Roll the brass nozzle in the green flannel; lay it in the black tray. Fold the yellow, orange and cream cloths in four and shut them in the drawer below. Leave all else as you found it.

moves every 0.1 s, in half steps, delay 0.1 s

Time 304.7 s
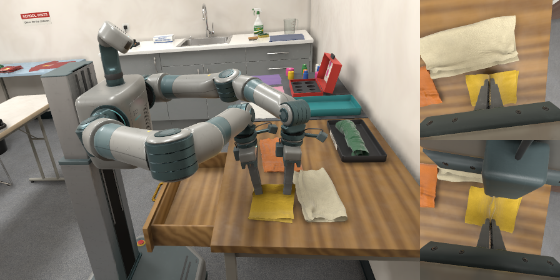C525 R527659485517598498487500401004e473583413 L548659482492600500488499401004e510589555

R497476501 L495476504
R497486501
L496492502
R498496503
hold
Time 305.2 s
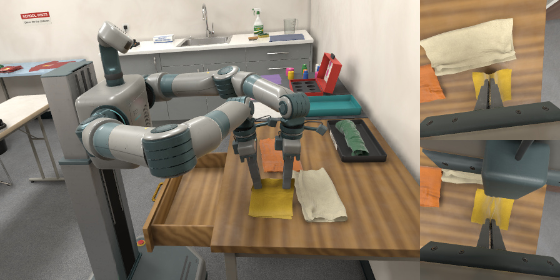C525 R526655485517598498487500401004e472581413 L548656482492600500488499401004e510588555

L498498503
hold
R499490502 L498492503
R498482503 L495482504
R495468504e496480502 L494466506
R493456505 L493454508
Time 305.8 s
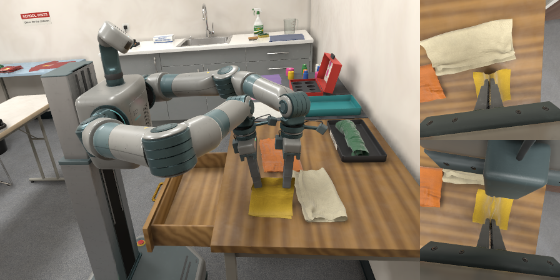C525 R527654485517598498487500401004e472580413 L548654482492600500488499401004e509586556

R493446505 L492446507e488472488
R493442505 L492442507
R492448507 L489448507
R489456507 L488456509502500501500
R486468508497500501500 L484468512
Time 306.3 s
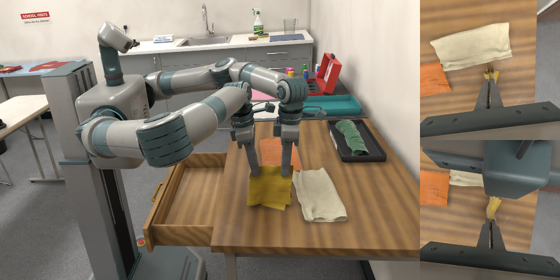C525 R525642485517598498487500401004e470574414 L546643483492600501488500401004e508579556

R482478511 L481478512499500502500
R473486514497500501500 L472484516496500500500
R464488518495500501500 L466488519495500501500
R456488523493500500500 L456488523492500502500e525476556
R452488523492500502500 L452488523492500502500
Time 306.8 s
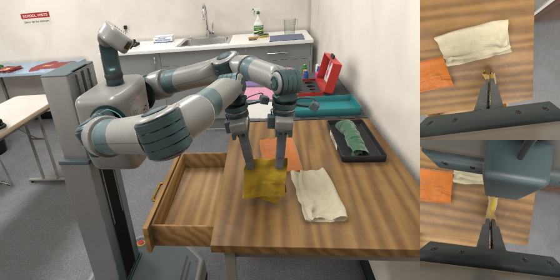C525 R521639487517598496487498401004e470571415 L542639485492600499488498401004e511575563

R449490524492500502500e507476516 L448488525492500502500
R449492524492500502500e509476517 L448492525492500502500
R455492522e508478518 L452492523494500503500
R458494520495500501500 L458492520494500503500
R466496515495500501500 L466494515495500501500
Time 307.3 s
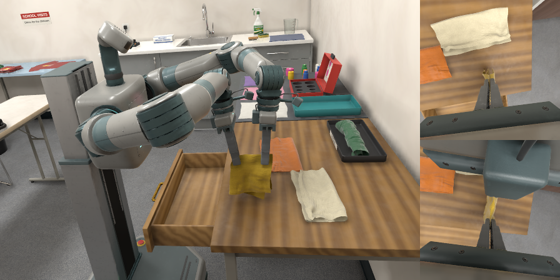C525 R510637492517598490487492401004e472565419 L531637490491599493488492401004e515569577

R475496511 L475496511
L486498508
R493496505499500502500
R496498502
hold
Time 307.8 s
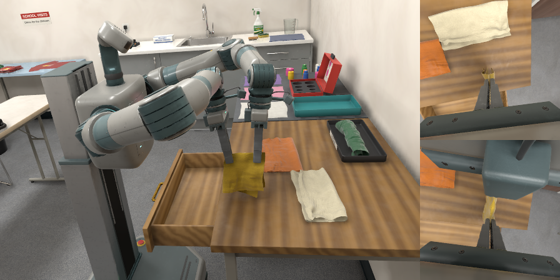C525 R505636494516598488488490401004e473563421 L527636492491599491488490401004e517568581

hold
hold
hold
B498499500
B489497500
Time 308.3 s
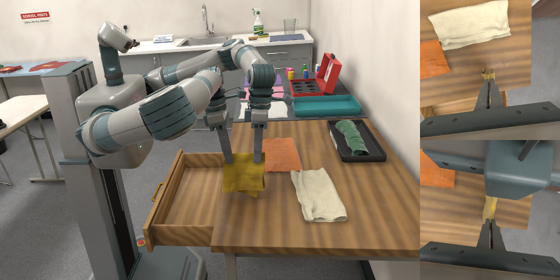C525 R505636494515598488488489401004e473563421 L527636492490599491488490401004e516568581

B475493500
R492494502499500497500 B461489500
B451485501
B446484501
B445484501
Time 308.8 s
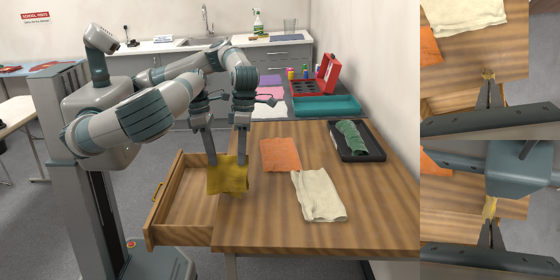C525 R486636491516598487488489401004e451563418 L507636489491599491488490401004e494568578

R503502502 B448485500
B456487500
B468491500
B481495500
hold
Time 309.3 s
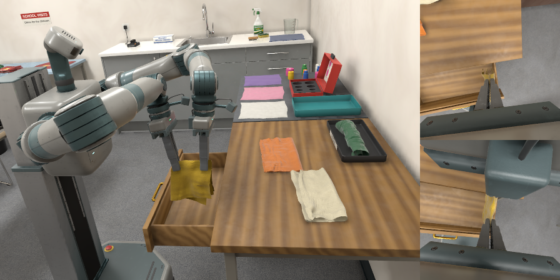C525 R462636487517598488488489401004e431563415 L483636485491599491488490401004e474569575

L502500504499500502500
hold
L495496501
hold
hold
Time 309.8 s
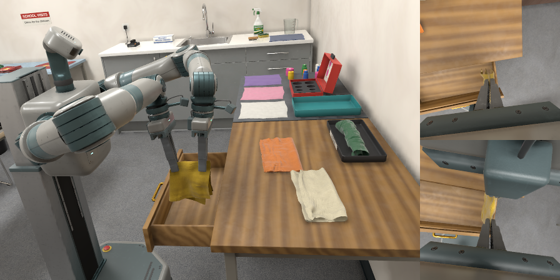C525 R462636488516598487488489401004e429563415 L483637485490599491488490401004e472568575

hold
hold
hold
hold
hold
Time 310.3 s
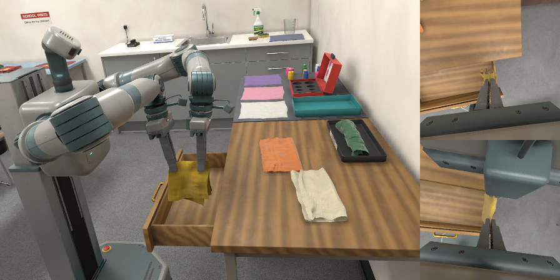C525 R461636487516598487488489401004e429563415 L483637485490599491488490401004e472569575

hold
hold
hold
hold
hold
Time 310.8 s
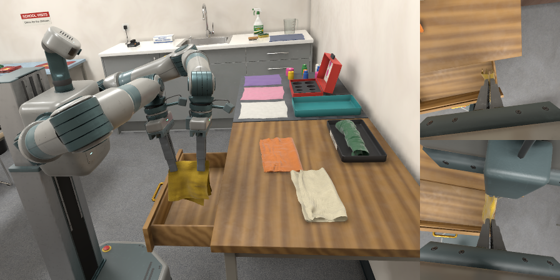C525 R461636487516598487488489401004e429563415 L483636485490599491488490401004e472569575

hold
hold
hold
hold
hold
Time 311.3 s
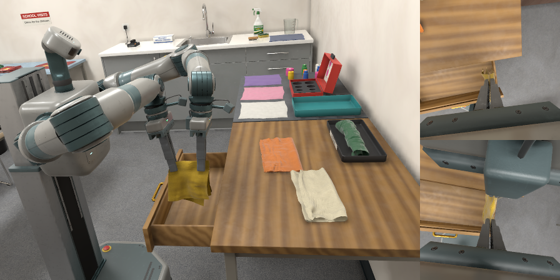C525 R461636487516598487488489401004e429563415 L483636485490599491488490401004e472569575

hold
hold
hold
hold
hold
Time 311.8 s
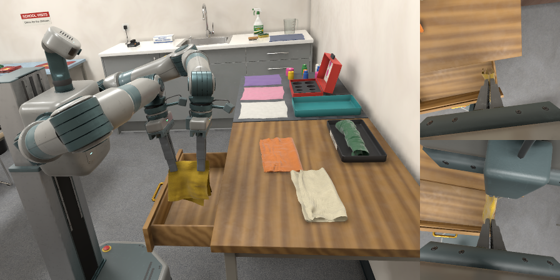C525 R461636487516598487488489401004e429563415 L483636485490599491488490401004e472569575

hold
hold
hold
hold
hold
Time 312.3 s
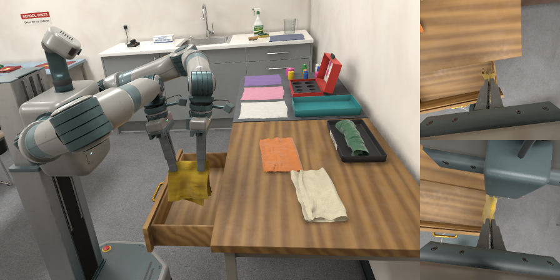C525 R461636487516598487488489401004e429563415 L483636485490599491488490401004e472569575

R496508502 L496508502
R494518503 L494518503
R489536503497500501500 L491536504497500501500
R486548504 L487548502496500500500
R485562505496500500500 L486560504496500500500e515534511
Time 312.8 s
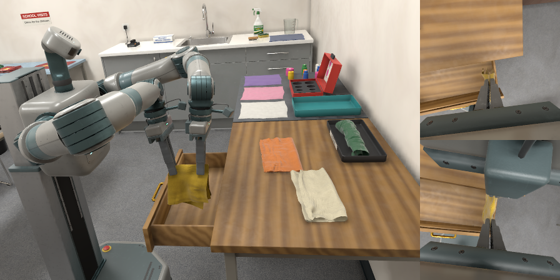C525 R460641487516598487488489401004e430565415 L482641485490599490488489401004e473570575

R484568504496500500500 L485566503495500501500e514536508
R485566503495500501500 L485566503495500501500
R486562501495502501500 L486564501493502500500
R487554495493502500500e522528510 L487556495491502499500
R486550487490500501500e518524508 L488548488490500501500
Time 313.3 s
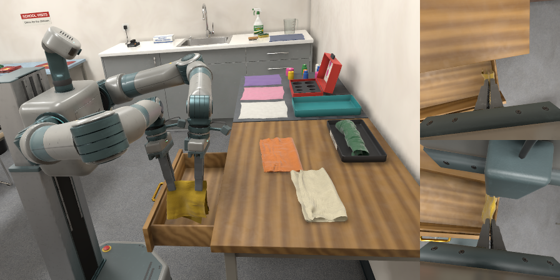C525 R457657487515597482487484402004e437573417 L478657485490598485487484402004e477580579

R488544484490500501500e516522509 L489542482490500501500
R489540482487500502500 L491540481487500502500
R494538490487500502500 L493538489487500502500
R497536498487500502500 L497536501486500501500
R499534509486500501500 L501534510485500503500e514532536
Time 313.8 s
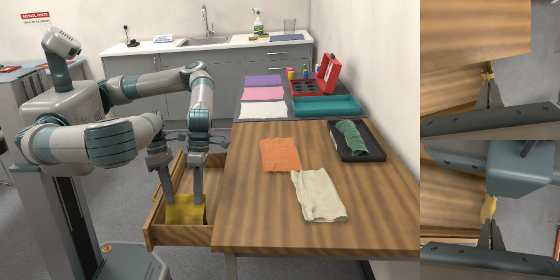C525 R456666484514596475488476404004e440577420 L477666481488597478488476404004e478586580

R499532513486500501500 L501534514485500503500
R501532519485500503500 L501532519485500503500
R500532523485500503500 L501530522483500502500
R502532529483500502500 L501530526483500502500
R502530532483500502500 L502530532483500502500
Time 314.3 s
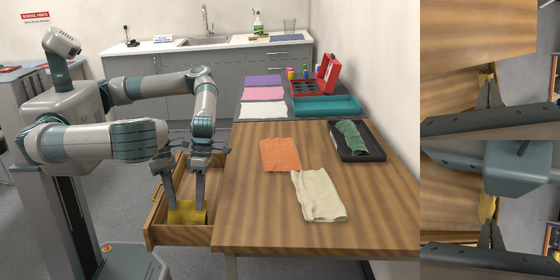C525 R456674487513592464488465407004e450581431 L477674485487593466488465407004e481593589

R503530534483500502500 L503530534485500503500
R504530537485500503500 L504530537484500504500
R503530539485500503500 L503530539484500504500
R502528540485500503500 L505530540483500502500e502538568
R504528541486498501500e531524583 L504528541486500501500e497536565
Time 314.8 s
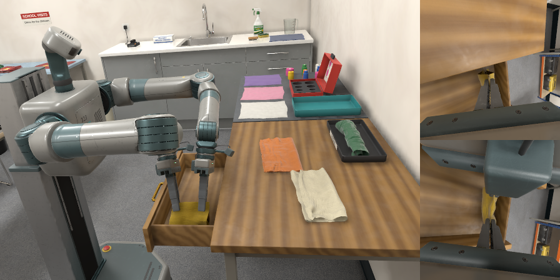C525 R457681495511587452489453412004e460587449 L478681492485588455489453412004e483602604

R505526540486498501500 L505526540486500501500
R505526540488500500500 L505526540487500502500
R503528539490500501500 L503528539489500503500
R503528539490500501500 L503528539490500501500
R503528539490500501500 L503528539490500501500
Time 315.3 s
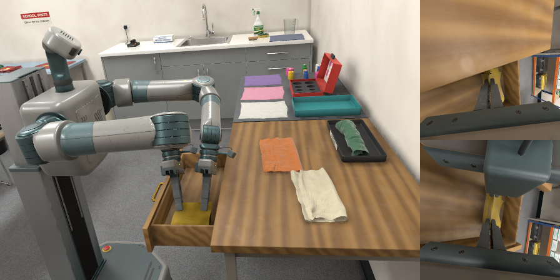C525 R458687504511582444489445417004e465593467 L480687501484583446490444418004e482611619

R503528539490500501500 L505528540490500501500
R504526537492500502500 L506526538490500501500
R503524534493500500500 L503522534492500502500e487528541
R502518529493500500500 L502518529493500500500
R501514522 L500514521
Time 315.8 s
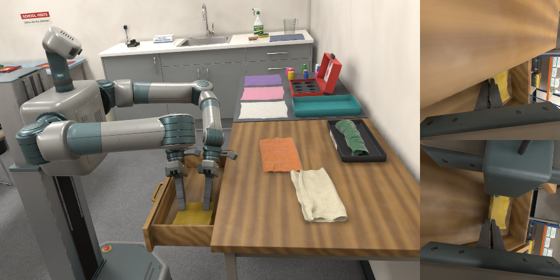C525 R459694513509577437490438422004e468601483 L481694511483578440490438422004e478619632

R499510513 L499510513
R499504506 L499504506498500499500
R499500502 L499502502
hold
hold
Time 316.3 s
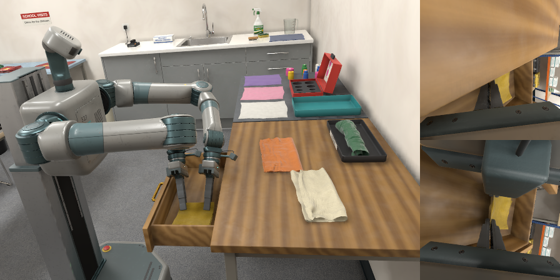C525 R459695515509577437490437423004e468602485 L481696513484577439490437423004e478620634

hold
hold
hold
R498500496 L499498495
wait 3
R498498499
hold
R498498499498500499510 L498498499500500500510
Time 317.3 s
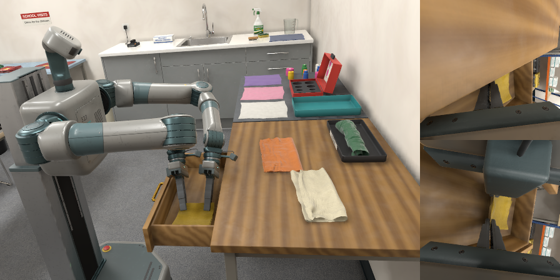C525 R459696515509577437490438423004e468602485 L481696512484577439490437423004e478621634

R498498499498500499505 L498498499500500500504
R497496501 L498496499
R499494502500500500506e500492504 L499494502500500500504
R500494504500500500514e500482507 L498494503500500500516
R500494504e500484512 L499492506
